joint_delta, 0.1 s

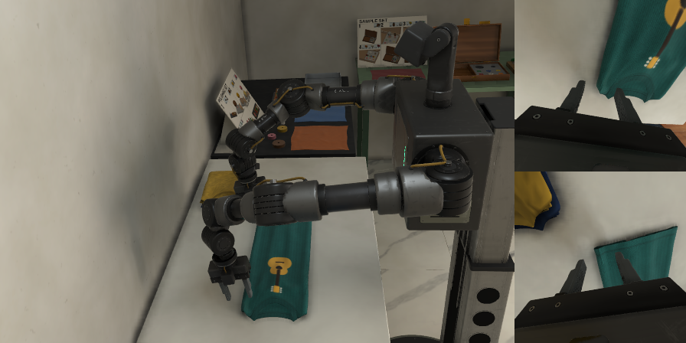R joints 87 19 -123 61 -66 20 43, 585 -275 57, -17 -1 -98, -98 -2 17, 54. L joints 87 5 -125 55 -64 25 -125, 590 159 57, -18 -1 -98, -98 -3 18, 54. Torso joints 776. Base. Camera 323 1253 1112, 14 -85 -50, -99 -11 -8

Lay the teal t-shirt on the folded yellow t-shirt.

R521532512591512453509500 L511518535546494461564500 B500500500
